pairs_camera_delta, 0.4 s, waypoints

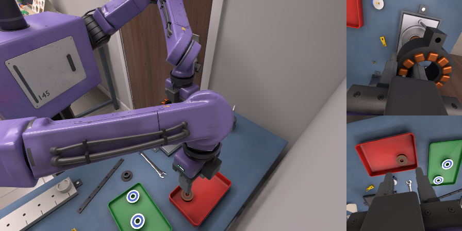R 47 152 423, -2 73 68, -72 46 -51, 44. L 25 -5 590, 0 74 68, -69 -49 53, 28. Base. Camera 544, 1 -73 -68

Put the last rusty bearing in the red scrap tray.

R: position x=-2 y=-2 z=+3 rotation rx=+0.0 ry=-0.2 rz=-0.2 | L: position x=+3 y=-6 z=-4 rotation rx=+0.8 ry=-0.6 rz=+0.7 grip=-28 | base forward=+0 left=+0 turn_left=+0.0
